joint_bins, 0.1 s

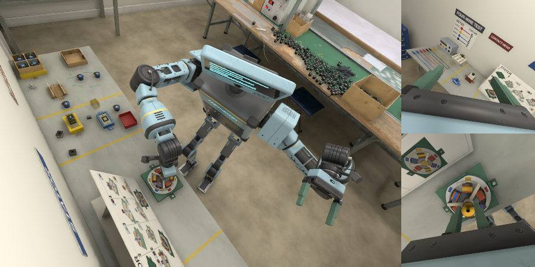R joints 138 11 -108 84 -73 77 101, 537 -16 87, 1 0 -100, -53 -85 -1, 28. L joints 50 73 41 133 65 -93 -132, 426 478 388, 93 17 -32, 25 -94 22, 110. Torso joints 335. Base. Camera 878 191 968, -57 -20 -79, -59 77 23

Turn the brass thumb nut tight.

130 127 125 128 131 126 171 1 128 128 128 128 128 128 128 255 128 128 128 128
